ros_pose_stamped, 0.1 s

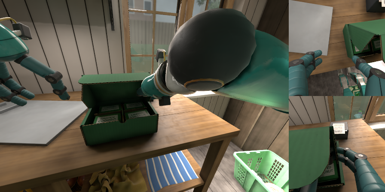R 490 -97 123, 86 1 -52, -1 -100 -2, 0, tips 0 -7 144, 12 6 146, -12 8 146. L 448 176 156, 34 -11 -94, -17 -98 5, 76, tips 0 48 146, 12 -46 147, -12 -46 147. Base. Head -11 23. Camera 195 -18 243, 90 -18 -39, -20 -98 0
right_pose: {position: {x: 0.4903, y: -0.0972, z: 0.1228}, orientation: {x: -0.871, y: 0.008, z: -0.492, w: 0.009}}
right_gripper: {position: 0.0000}
right_thumb: {thumb_x: 0.0000, thumb_y: -0.0069, thumb_z: 0.1445}
right_index: {index_x: 0.0115, index_y: 0.0061, index_z: 0.1460}
right_middle: {middle_x: -0.0115, middle_y: 0.0078, middle_z: 0.1460}
left_pose: {position: {x: 0.4482, y: 0.1764, z: 0.1561}, orientation: {x: 0.980, y: -0.081, z: 0.175, w: 0.040}}
left_gripper: {position: 0.0764}
left_thumb: {thumb_x: 0.0000, thumb_y: 0.0477, thumb_z: 0.1459}
left_index: {index_x: 0.0115, index_y: -0.0457, index_z: 0.1473}
left_middle: {middle_x: -0.0115, middle_y: -0.0459, middle_z: 0.1472}
base: {forward: 0.0000, left: 0.0000, turn_left: 0.000}
head: {pan: -0.198, tilt: 0.398}

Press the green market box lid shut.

right_pose: {position: {x: 0.4915, y: -0.0973, z: 0.1214}, orientation: {x: -0.871, y: 0.008, z: -0.491, w: 0.008}}
right_thumb: {thumb_x: 0.0000, thumb_y: 0.0152, thumb_z: 0.1315}
right_index: {index_x: 0.0115, index_y: -0.0119, index_z: 0.1362}
right_middle: {middle_x: -0.0115, middle_y: -0.0124, middle_z: 0.1354}
left_pose: {position: {x: 0.4608, y: 0.1736, z: 0.1882}, orientation: {x: 0.967, y: -0.205, z: 0.132, w: 0.078}}
left_gripper: {position: 0.0822}
left_thumb: {thumb_x: 0.0000, thumb_y: 0.0500, thumb_z: 0.1457}
left_index: {index_x: 0.0115, index_y: -0.0496, index_z: 0.1463}
left_middle: {middle_x: -0.0115, middle_y: -0.0486, middle_z: 0.1469}
